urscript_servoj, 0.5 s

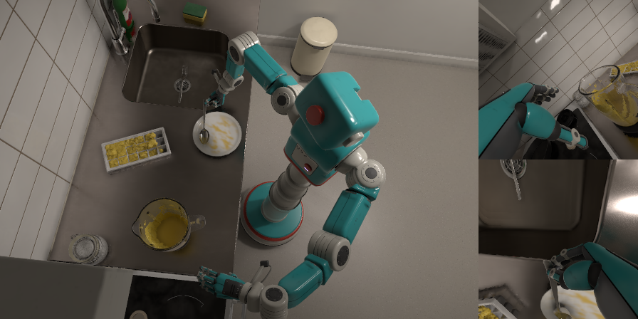R joints 41 96 -127 90 -91 -35 10, 128 -446 29, 94 -18 -29, -28 6 -96, 0, tips 9 28 82, 16 34 82, 4 35 83, -7 28 37, -14 27 34. L joints 86 24 -41 43 100 -71 -36, 485 87 333, 10 -51 -86, -60 65 -46, 63, tips 10 8 81, 14 -69 82, 3 -70 83, -8 -70 80, -19 -69 68. Torso joints 496. Camera 484 107 1153, -26 -24 -94, -77 63 5
servoj([0.7070, 1.6813, -2.2207, 1.5668, -1.5837, -0.6052, 0.1676]) # right
rq_move(255) # right
set_thumb([0.009, 0.028, 0.082]) # right
set_index([0.016, 0.034, 0.082]) # right
set_middle([0.004, 0.035, 0.083]) # right
set_ring([-0.007, 0.028, 0.037]) # right
set_little([-0.014, 0.027, 0.034]) # right
servoj([1.4982, 0.4153, -0.7233, 0.7479, 1.7505, -1.2375, -0.6208]) # left
rq_move(0) # left
set_thumb([0.010, 0.008, 0.081]) # left
set_index([0.014, -0.069, 0.082]) # left
set_middle([0.003, -0.070, 0.083]) # left
set_ring([-0.008, -0.070, 0.080]) # left
set_little([-0.019, -0.069, 0.068]) # left
set_torso([0.496])

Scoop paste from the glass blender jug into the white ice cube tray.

servoj([0.6792, 1.6238, -2.2437, 1.4878, -1.6507, -0.6636, 0.3151]) # right
rq_move(239) # right
set_thumb([0.010, 0.024, 0.082]) # right
set_index([0.015, 0.038, 0.083]) # right
set_middle([0.004, 0.038, 0.083]) # right
set_little([-0.014, 0.026, 0.034]) # right
servoj([1.4973, 0.4168, -0.7231, 0.7508, 1.7506, -1.2374, -0.6196]) # left
